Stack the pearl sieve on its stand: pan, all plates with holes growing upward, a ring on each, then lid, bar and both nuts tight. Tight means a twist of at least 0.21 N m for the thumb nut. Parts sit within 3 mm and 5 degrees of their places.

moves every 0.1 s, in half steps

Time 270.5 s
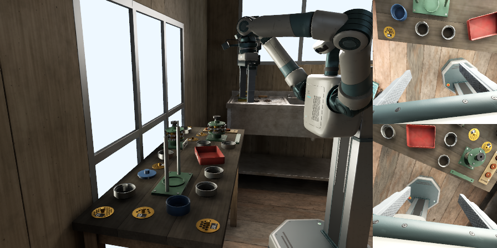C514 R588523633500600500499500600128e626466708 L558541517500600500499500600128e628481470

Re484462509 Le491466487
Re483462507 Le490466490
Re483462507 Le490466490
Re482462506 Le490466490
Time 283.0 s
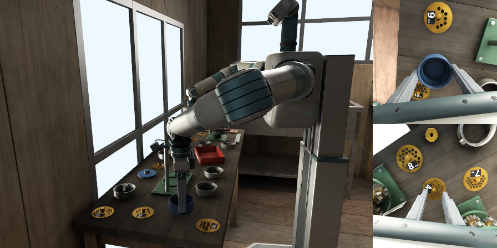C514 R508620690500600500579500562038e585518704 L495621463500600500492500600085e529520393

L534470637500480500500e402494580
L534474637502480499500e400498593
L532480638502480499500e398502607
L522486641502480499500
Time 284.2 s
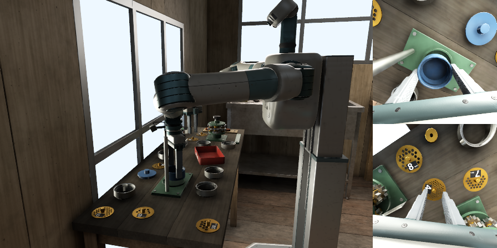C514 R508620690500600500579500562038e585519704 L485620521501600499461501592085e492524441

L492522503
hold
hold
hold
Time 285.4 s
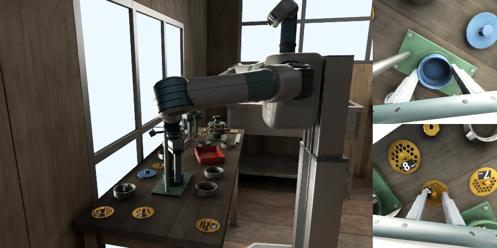C514 R508630690500600500579500562038e582523704 L484624521500600500461500592085e491527442

hold
hold
L500502497
L500506497
hold
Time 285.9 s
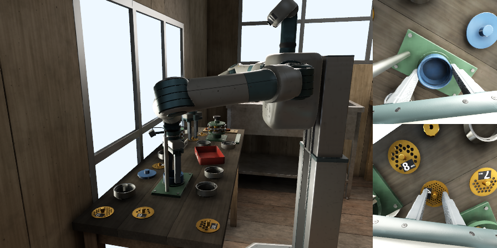C514 R508631690500600500579500562038e582523704 L484625521500600500461500592085e491527442

hold
hold
R500498497500500500462 L502504499500500500515
hold
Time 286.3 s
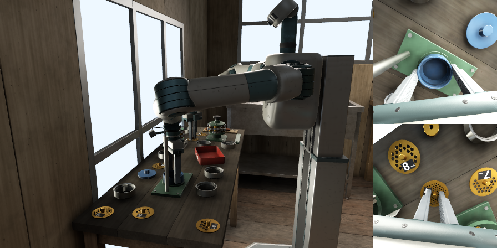C514 R508631690500600500579500562011e582523704 L484625521500600501461499592098e492527442

hold
hold
R503494498 L502496496
R502480493 L502482496
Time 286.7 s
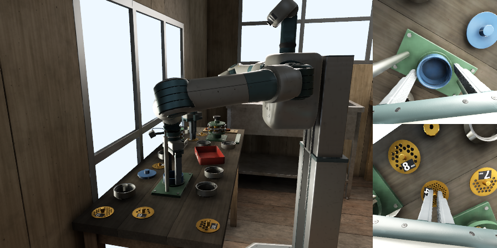C514 R508631690500600500579500562011e582523704 L484625521500600500461500592100e492527442

R502460486 L500460497
R501436457 L499426498
R501420427 L496396501
R503420396 L491376502
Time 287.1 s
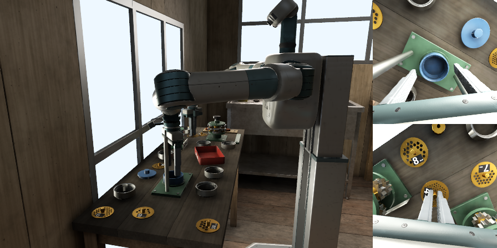C514 R508621682500600500579500562011e584521704 L484613521500600500461500592100e492522440

R502430377e470480493 L486370501
R501448363e452480488 L475386503499500498500
R502462357e435480483 L462412506
R502470354e423482477 L437456509
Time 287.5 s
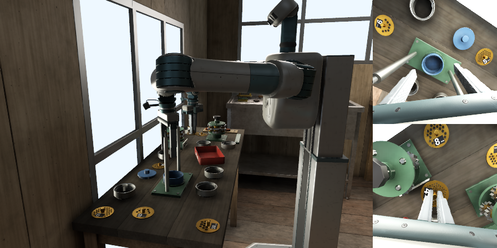C514 R508613663500600501579500562011e578518703 L480597522500600500461500592100e493511440

R502470354e417484472 L413494510500500500506e488500531
R502472354e408484466 L396530500
R501470353e400482459 L389550485
R504472353e396482453 L393564462
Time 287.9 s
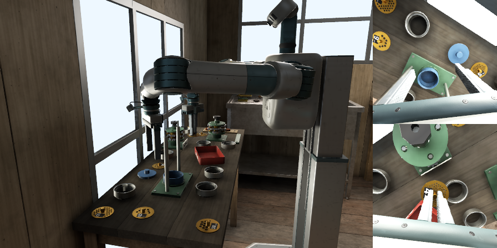C514 R508608636500600501579499562011e564515697 L462600522501600500461500592106e491512444

R504472353e391484443 L400568442
R504472353e386482433 L407568424
R504472353e382482421 L414568414
R503470352e383482415 L422566411
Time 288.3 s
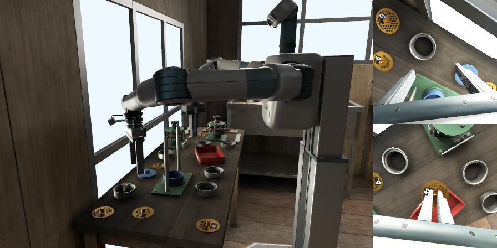C514 R508604612500600501579499562011e545512687 L446611511501600500461500592106e491520443

R503472352e384484404 L431562417
R504474353e390484397 L447550432
R504474353e394484387 L466536453
R504472353e401482379 L481518474
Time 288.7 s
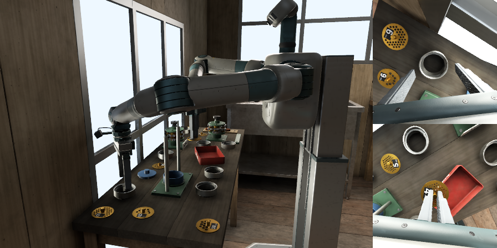C514 R508600591500600501579499562011e526508670 L438619501501600500461500592106e492525440

R504472353e409486376
R505472355e417486367
R503472356e427486367
R503474356e435490361
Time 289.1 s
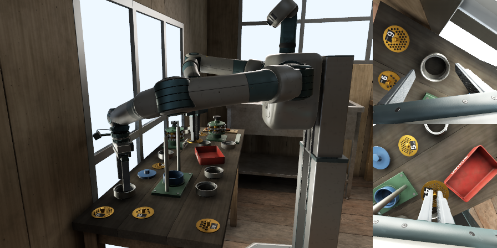C514 R509595564500600501579499562011e511505648 L437620499500600500461500592106e492526440

R502478354e444494363 L503498500
R499496357e451506360
R497518361e458522362
R483540369e466542369
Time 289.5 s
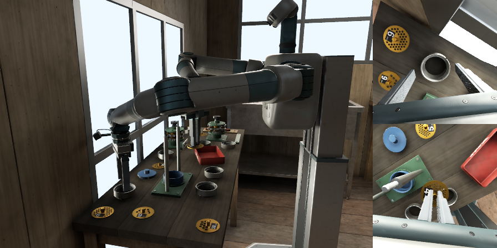C514 R508595540501600501579499562011e503505624 L437620499500600500461500592106e492526440

R464556380e474552380
R436566403
R412570428
R397570454
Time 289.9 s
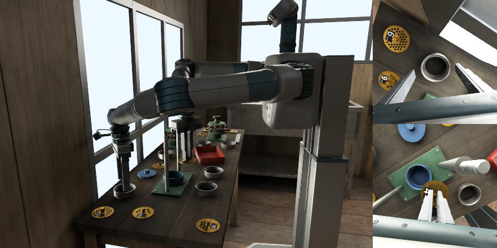C514 R497606523501600501579498562011e499514606 L437620499500600500461500592106e492526440

R397570474
R420562489
R449552498
R477532502
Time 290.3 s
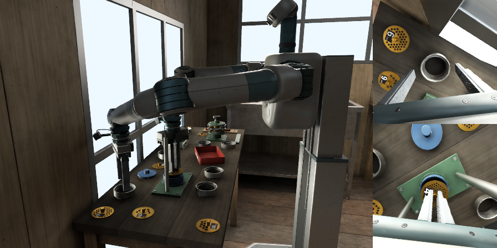C514 R485616520501600500579499562011e499523600 L437620499500600500461500592106e492526440

R492516503
hold
hold
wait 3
R502496503 L502498503
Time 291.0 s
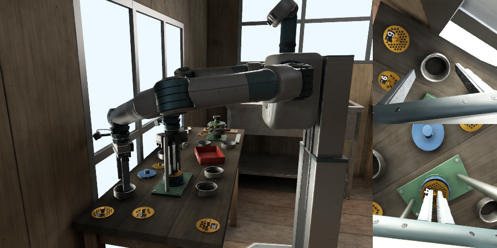C514 R484618520500600500579499562011e499524600 L437620499500600500461500592106e492526440

R502496506 L504496505
hold
hold
hold
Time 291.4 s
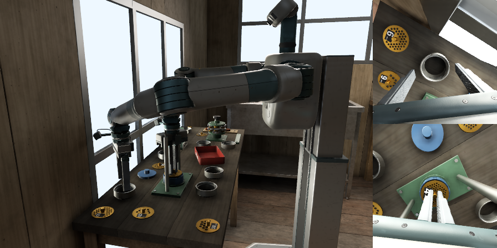C514 R484618521500600500579500562011e499524601 L437620499500600500461500592106e492526440

hold
R504502502 L502512503
R504504502 L504528502
R504510502 L504540502
R501514502 L501542502
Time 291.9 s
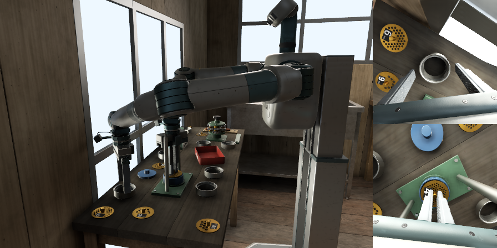C514 R484619521500600500579500562011e499525601 L437624500500600500461500592106e492528441

R503514500 L501534502
R503512500 L503524500
hold
L504504502
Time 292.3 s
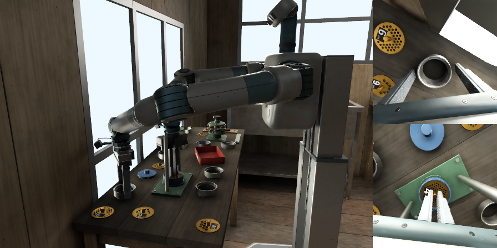C514 R484621521500600500579500562011e499526600 L437629500500600500461500592106e492531442

hold
hold
hold
R502500503500500500517 L503498500500500500460
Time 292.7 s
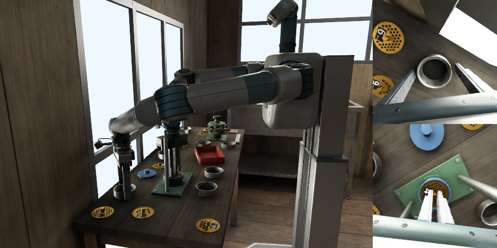C514 R484621521500600500579500562012e499526600 L437629500500600500461500592106e492531442

L503498500500500500460
L503498500500500500460
L501496502500500500490
R503494500 L501496502500500500490
R503478500 L501496502500500500490
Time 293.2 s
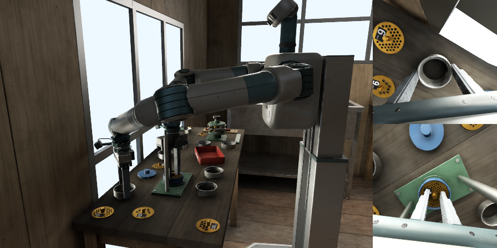C514 R484621521501600500579499562028e499526600 L437629500500600500461500592085e492531442

R507458502 L503494500
R520426510 L504480502
R536400518498502501500 L506464505
R552382526498504501500 L518446524
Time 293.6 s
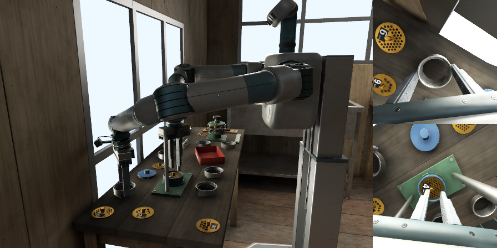C514 R487609523500600500579500561028e499520603 L437626500500600500461500592085e492530441

R568384535500506500500e508416544 L534434542
R582404541500506500500 L551432566
R593430548502508499540 L566438586
R603460563502508499540 L576442596
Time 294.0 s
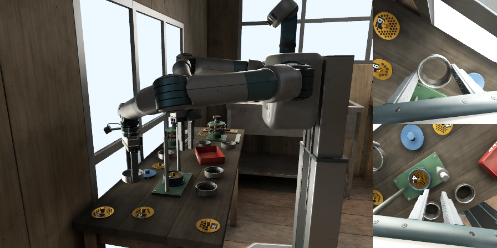C514 R498595528499600499581501559033e500507611 L444617509500600500461500592085e491524442

R605482579502510499540 L580444598
R592494601500510497540 L586444593e486466542
R571500619500510497537 L594448584e488468538
R542502635500510497500 L605460559e494470522
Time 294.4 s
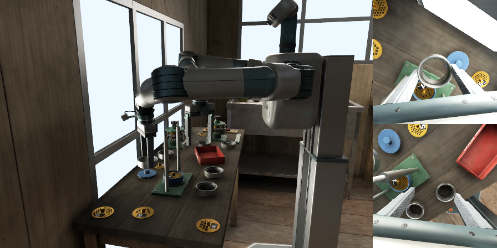C514 R514593546500600500584501554106e503504624 L459607526500600500461500592085e489518449

R520502642502510499500 L615476527
R504500644502510499500 L617494491
R496500642502510499500 L614510466
R491500643502510499500e582504641 L592530457
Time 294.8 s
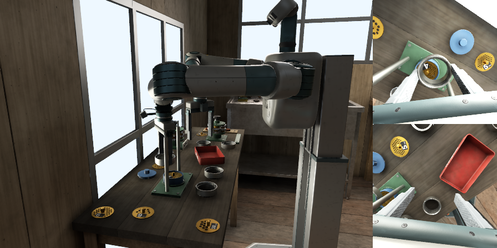C514 R515593570500600500587500549106e512504648 L478607525500600500461500592085e490516445

R488500643502510499500e591502637 L567546463
R487500644500510500500e600504630 L539550479
R487500644500510500500e607510625 L519544489
R487500644500512500500e610510613 L508530497
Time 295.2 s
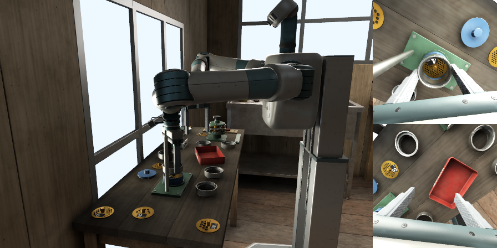C514 R512593593500600499590500544106e528505671 L484615521501600500461500592085e492521441

R488500643503512500500e611512604
R488500643503510500500e612516591
R488500643503510500500e611518580
R488500643503510500500e608516569
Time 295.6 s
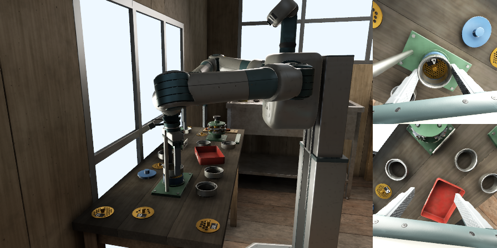C514 R509594617500600499592500538106e548507688 L484616521500600500461500592085e492522441

R488500643503510500500e608514562
R487498641500510500500e598518549
R487500641500510500500e592516541
R487498641501510502500
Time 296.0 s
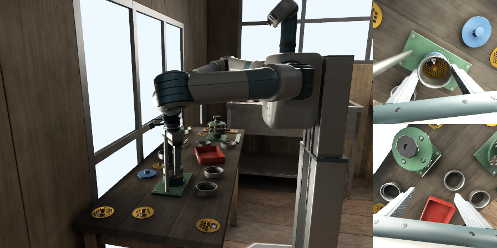C514 R507594641500600499594500533106e566510698 L484616521500600500461500592085e492522441

R488500643503510500500
R488502643503510500500
R487508641503510500500
R488518638503510500500
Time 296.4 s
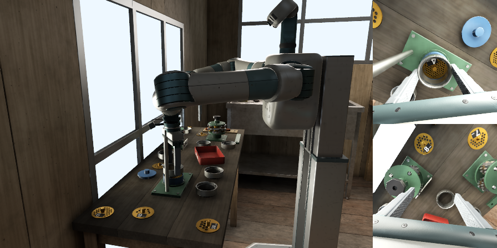C514 R504595665500600499596500527106e579513703 L484616522500600500461500592085e492522441

R488528635503510500500e528512507
R488536635503510500500
R487542634501510502500
R487544634501510502500
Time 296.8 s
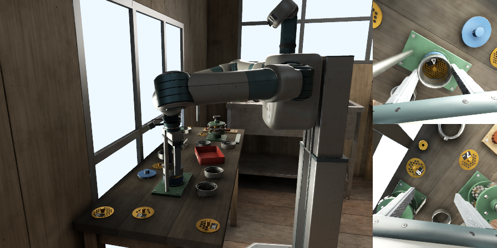C514 R502600685500600499597500523106e584516704 L484616521500600500461500592085e492523441

R488546633501510502500
R488546633503510500500
R488548633503510500500e465514493
R486546632503508500500e455510489
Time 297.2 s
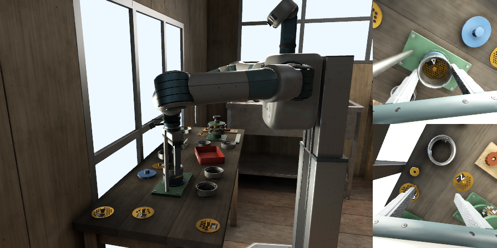C514 R500609710501600499599499516106e582518704 L484616522500600500461500592085e492522441

R486546632
R486546627
R488542618
R489534593
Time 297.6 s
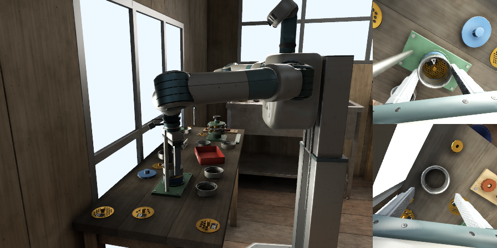C514 R498617731501600499599499515106e573522701 L484616522500600500461500592085e492522441

R492526563
R495516534
hold
hold
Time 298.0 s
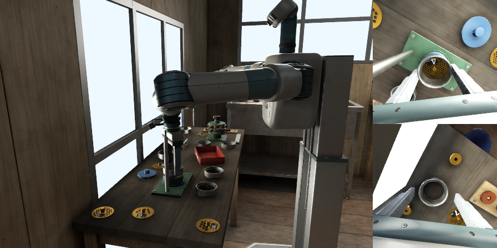C514 R497620738500600499599500515106e568525699 L484616521500600500461500592085e492522441

hold
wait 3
R501496494 L502498496
R501496492 L501498494
hold
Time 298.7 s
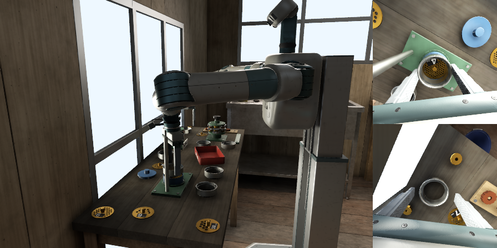C514 R496620738500600500599500515106e568525699 L484616521500600500461500592085e492522440

hold
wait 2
L503500498
L504504499
L504508499
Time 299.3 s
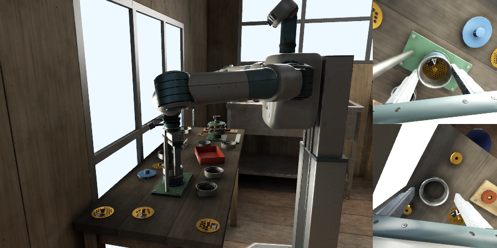C514 R496620737500600500599500515106e568525699 L484617521500600500461500592085e492523440

L502512499
L502512499
L502510499
hold
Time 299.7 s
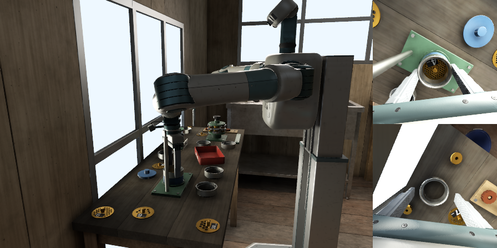C514 R496620737500600500599500515106e568525699 L484619521501600500461500592085e492524441

L502502496498500501515
hold
hold
L502498499
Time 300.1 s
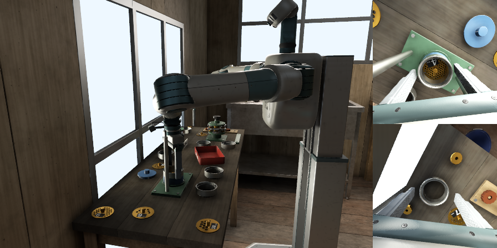C514 R496620737500600500599500515106e568525699 L485619521500600499461501592100e492524441

L502496499
L502482499
L502464499e499474498
L497442502e499462498
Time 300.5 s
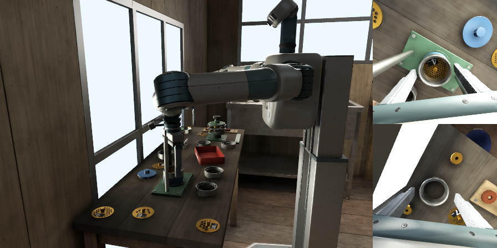C514 R496621737500600500599500515106e568525699 L484617521500600499461501592100e492523441

L487430509502498499500e499456506
Re492502496 L462436526e493462520
L436454542500496500500
L414472558500494500500
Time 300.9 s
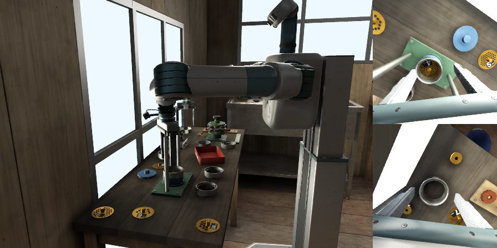C514 R496620737500600500599500515106e568525699 L477606526500600500459500591100e491516444

L403488571500492500460
L404502583501492502460
L413510591501492502460
L436524602501492502478
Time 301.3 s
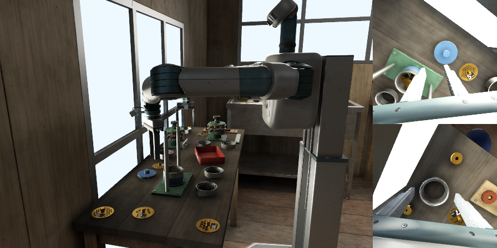C514 R496621737500600500599500515106e568525699 L462607540501600500455501589038e487518459

L462536610500492503500
L492546618500494503500
L513548619500494503500e497538624
L529548613501494502500e503536615
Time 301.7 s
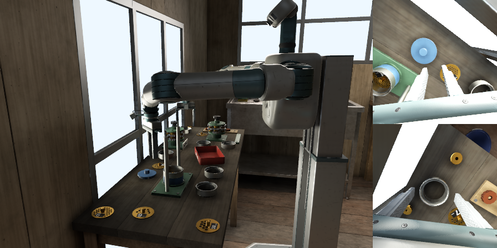C514 R496621737500600500599500515106e568525699 L460614559501600499452501587038e484524479

L533544602502494503500
L529534580
L521524556501496502500
L513512531
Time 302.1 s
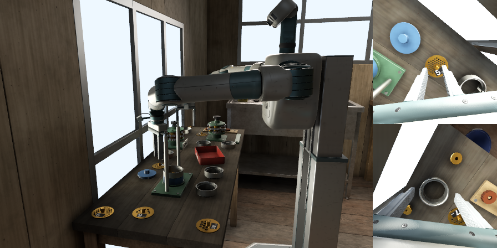C514 R496620737500600500599500515106e568525699 L464620573500600499449501586038e485528493

hold
hold
hold
hold
L502514496
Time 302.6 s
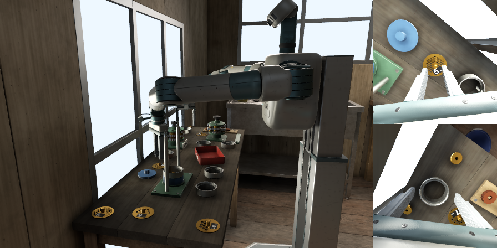C514 R496620737500600500599500515106e568525699 L464621574500600500449500586038e486529495

L502530496
L502544496
L502546499
L502538499
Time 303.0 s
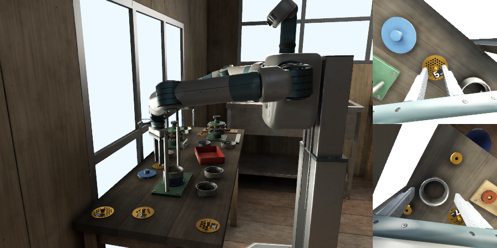C514 R496620737500600500599500515106e568525699 L464628574500600500449501586038e486533495

L502528499
L500514497
hold
hold
